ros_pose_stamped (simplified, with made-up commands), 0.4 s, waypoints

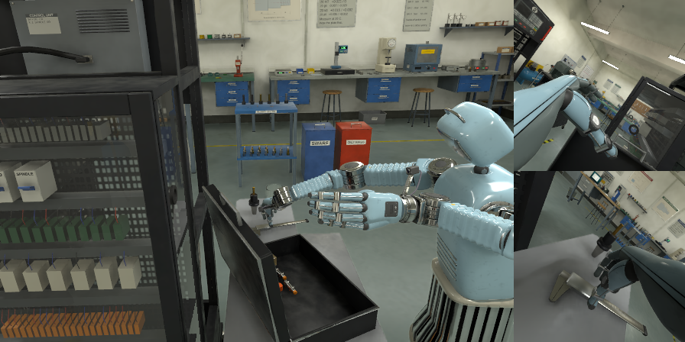R 692 -384 43, 0 0 -100, 35 -94 0, 54, tips 16 54 128, 25 124 127, 6 124 127, -11 125 122, -28 128 106. L 507 247 460, 84 -52 -16, -55 -78 -31, 108, tips 16 -23 126, 25 -155 127, 7 -155 127, -11 -156 122, -28 -156 103. Camera 593 987 817, 10 -93 -37, -100 -10 -2
right_pose: {position: {x: 0.6923, y: -0.3838, z: 0.0426}, orientation: {x: 0.984, y: 0.177, z: -0.001, w: 0.002}}
right_gripper: {position: 0.0538}
right_thumb: {thumb_x: 0.0163, thumb_y: 0.0538, thumb_z: 0.1278}
right_index: {index_x: 0.0248, index_y: 0.1238, index_z: 0.1273}
right_middle: {middle_x: 0.0064, middle_y: 0.1243, middle_z: 0.1272}
right_ring: {ring_x: -0.0112, ring_y: 0.1253, ring_z: 0.1224}
right_little: {little_x: -0.0276, little_y: 0.1280, little_z: 0.1061}
left_pose: {position: {x: 0.5066, y: 0.2465, z: 0.4601}, orientation: {x: 0.689, y: -0.323, z: 0.644, w: 0.078}}
left_gripper: {position: 0.1080}
left_thumb: {thumb_x: 0.0161, thumb_y: -0.0228, thumb_z: 0.1263}
left_index: {index_x: 0.0249, index_y: -0.1553, index_z: 0.1273}
left_middle: {middle_x: 0.0065, middle_y: -0.1551, middle_z: 0.1273}
left_ring: {ring_x: -0.0113, ring_y: -0.1558, ring_z: 0.1224}
left_little: {little_x: -0.0280, little_y: -0.1557, little_z: 0.1031}

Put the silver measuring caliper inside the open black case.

right_pose: {position: {x: 0.6949, y: -0.3850, z: 0.0087}, orientation: {x: 0.984, y: 0.178, z: -0.001, w: 0.002}}
right_gripper: {position: 0.0542}
right_thumb: {thumb_x: 0.0164, thumb_y: 0.0535, thumb_z: 0.1277}
right_index: {index_x: 0.0248, index_y: 0.1239, index_z: 0.1273}
right_middle: {middle_x: 0.0063, middle_y: 0.1245, middle_z: 0.1272}
right_ring: {ring_x: -0.0113, ring_y: 0.1251, ring_z: 0.1224}
right_little: {little_x: -0.0276, little_y: 0.1283, little_z: 0.1061}
left_pose: {position: {x: 0.5066, y: 0.2468, z: 0.4600}, orientation: {x: 0.689, y: -0.323, z: 0.644, w: 0.078}}
